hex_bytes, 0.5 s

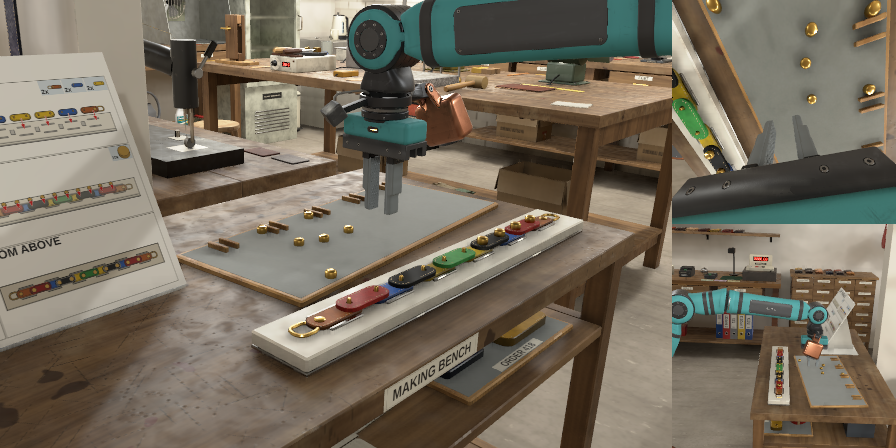R 70 270 903, 1 100 0, -73 0 68, 25. Camera 333, 1 32 95, 100 -2 0

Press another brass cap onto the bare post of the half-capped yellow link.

85592E879800800800C65
